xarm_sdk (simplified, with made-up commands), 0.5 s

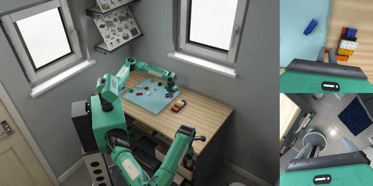R 446 -366 272, 0 0 -100, 0 -100 0, 110. L 606 397 86, 0 0 -100, 57 -82 0, 14. Base. Camera 123 -1094 1374, 11 78 -62, 98 -20 -8
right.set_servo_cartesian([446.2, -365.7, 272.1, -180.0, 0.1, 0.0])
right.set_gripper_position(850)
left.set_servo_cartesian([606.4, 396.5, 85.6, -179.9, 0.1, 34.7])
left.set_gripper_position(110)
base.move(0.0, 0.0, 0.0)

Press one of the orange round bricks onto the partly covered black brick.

right.set_servo_cartesian([447.1, -366.6, 271.3, -179.9, 0.1, 0.0])
left.set_servo_cartesian([680.2, 368.3, 77.1, -179.9, 0.2, 35.2])
left.set_gripper_position(1)
